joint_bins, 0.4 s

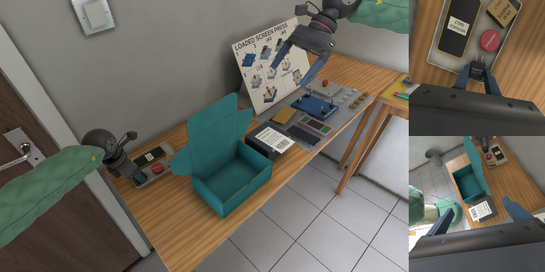R joints 120 63 -96 112 -46 71 -37, 661 -221 312, 3 64 -77, 100 -6 0, 110. L joints 116 51 -122 103 -69 61 -31, 801 268 27, 9 -26 -96, -96 -29 -1, 33. Torso joints 460. Base. Camera 247 251 639, 67 -30 -68, -48 -87 -9

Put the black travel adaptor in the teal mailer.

128 128 128 128 128 128 128 255 131 129 131 128 131 134 128 68 128 128 128 128
